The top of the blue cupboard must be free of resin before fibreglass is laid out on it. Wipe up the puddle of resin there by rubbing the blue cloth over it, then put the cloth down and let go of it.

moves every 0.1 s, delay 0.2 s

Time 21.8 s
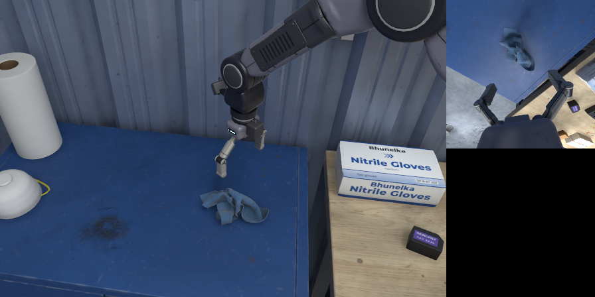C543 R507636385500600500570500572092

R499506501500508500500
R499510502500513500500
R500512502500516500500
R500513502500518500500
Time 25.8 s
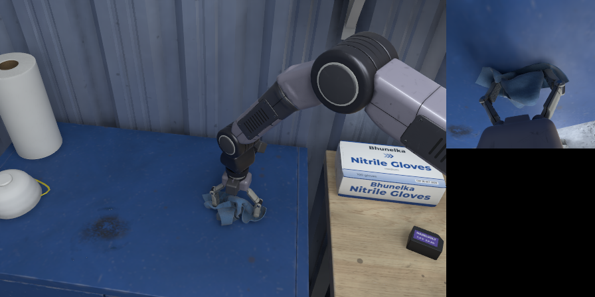C543 R505673387501600500594500466077

R501501499500500500490
R501502499500500500490
R499502499500500500490
R499503499499500500490
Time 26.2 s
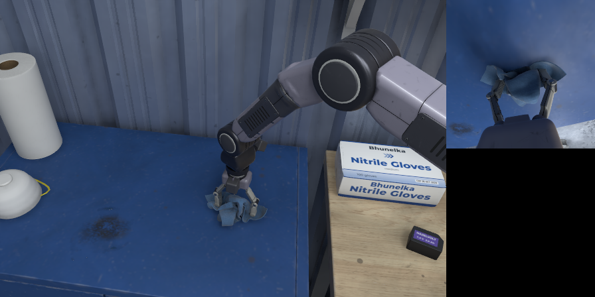C543 R505672387500600501594500466063

R498503498499499500490
R499503498500499500490
R498503498500499500490
R498503499500500500490
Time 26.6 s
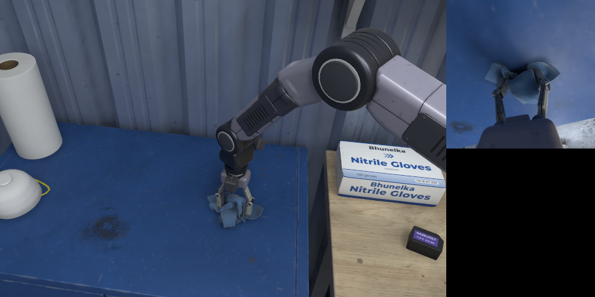C543 R504671387500600500594500467049

R498504499499500500490
R498504498499500500490
R499504498500500500490
R500504498500500500490
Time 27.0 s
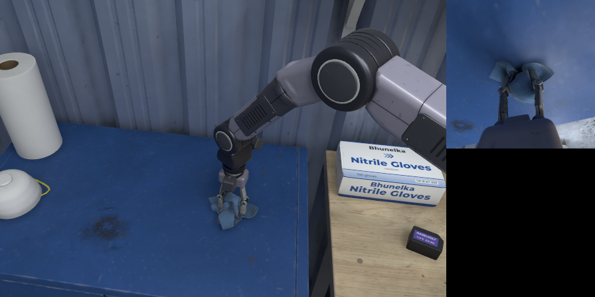C543 R503671387500600500594500467032

R501505499499500500490
R501505499499500500490
R502505499500500499491
R501505499500500499493
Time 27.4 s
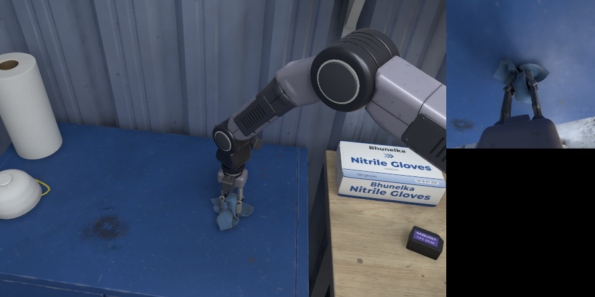C543 R503671387500600500594501467016

R501505499499500500495
hold
hold
R499493498500498500500
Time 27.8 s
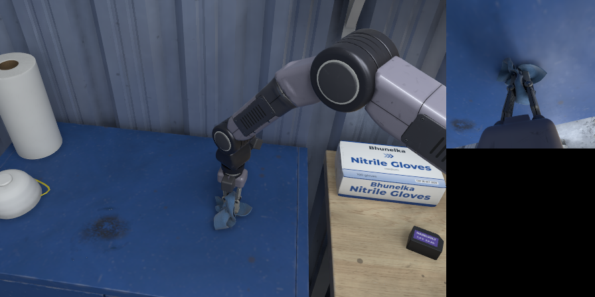C543 R503671387500600500594500467007

R496479497500496500500
R490463496501492501500
R485454495502489502500
R480459492503485502500
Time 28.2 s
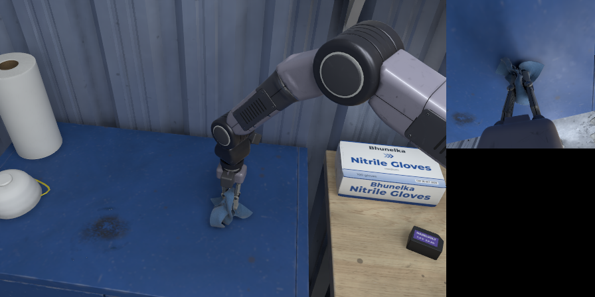C543 R501663386499600501596501473006

R477471491503482502500
R476482490503481502500
R475489490503481502500
R475495490503481502500
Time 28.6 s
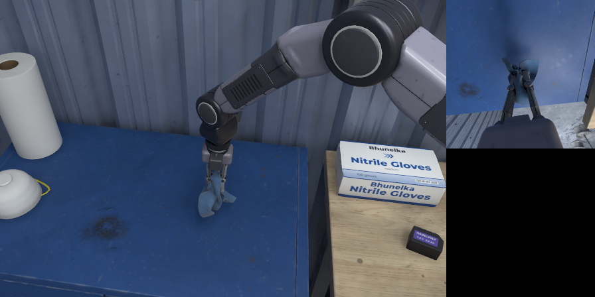C543 R492649382495600504600505497006

R475498490503481502500
R475500490503482502500
R475500490503482502500
R475500490504481503500
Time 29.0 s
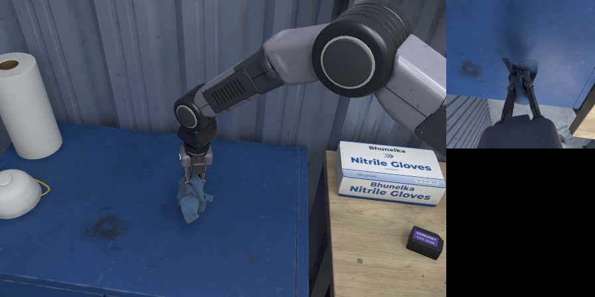C543 R483648378492599507598507520006

R475500490504481503500
R474501489504481502500
R474501489504482502500
R474501489505482502500
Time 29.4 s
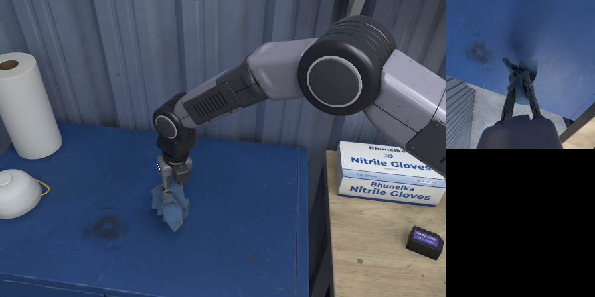C543 R471648373485599509587508549006

R475501490505481502500
R474500490505481502500
R474501490505482502500
R474504489505482502500
